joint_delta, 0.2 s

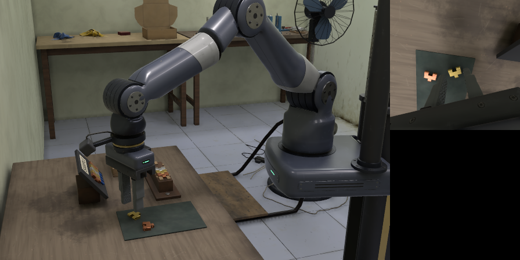R joints -37 58 52 0 71 -3, 538 358 42, -1 -1 -100, 63 -77 0, 34. Torso joints 455. Camera 454 1231 490, -5 -95 -32, -100 6 0

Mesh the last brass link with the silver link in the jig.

R500506500502492501500
